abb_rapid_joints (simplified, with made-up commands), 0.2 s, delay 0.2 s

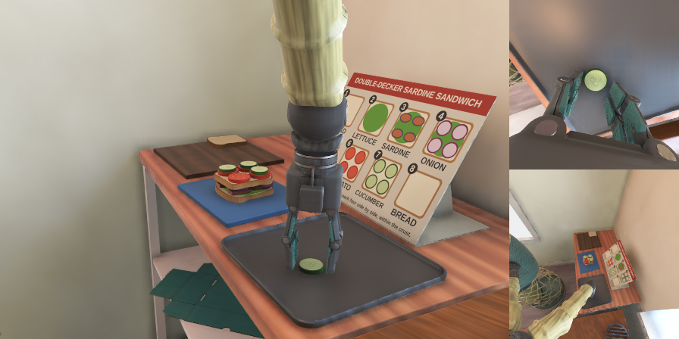R joints 155 51 -7 123 -73 -42 -2, 539 -481 38, 0 0 -100, 57 -82 0, 50. Torso joints 672. Base. Camera 40 -897 394, 64 70 -32, 74 -67 0
MoveAbsJ [154.7,50.7,-7.4,123.3,-73.1,-41.7,-2.0], v10, fine, tool0;
g_MoveTo 49.5;
Set_torso [672.4];
Set_base [0.0,0.0,0.0];

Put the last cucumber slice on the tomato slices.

MoveAbsJ [152.3,50.9,-6.8,123.1,-75.0,-40.3,-0.5], v50, fine, tool0;
Set_base [0.1,0.0,0.0];
